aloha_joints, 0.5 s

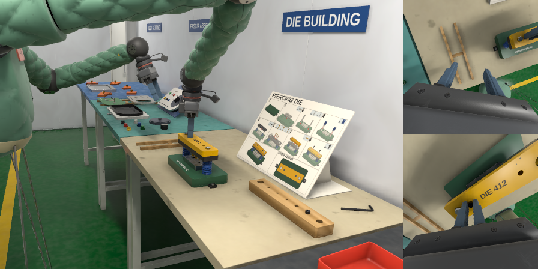R joints 107 19 -124 107 -82 58 107, 686 37 987, 0 0 -100, -43 -90 0, 12. L joints 36 59 -32 129 -114 88 19, 659 296 1082, 34 -22 -91, -55 -83 0, 60. Torso joints 778. Base. Camera 141 -1060 1315, 46 85 -26, 88 -46 4
[0.633, 1.028, -0.565, 2.244, -1.981, 1.543, 0.326, 0.54, 1.859, 0.326, -2.164, 1.872, -1.434, 1.019, 1.868, 0.11, 0.778, 0.000, 0.000, 0.000]

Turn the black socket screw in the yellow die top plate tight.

[0.635, 1.027, -0.565, 2.244, -1.981, 1.545, 0.326, 0.54, 1.865, 0.322, -2.171, 1.873, -1.436, 1.016, 2.165, 0.00, 0.778, 0.000, 0.000, 0.000]
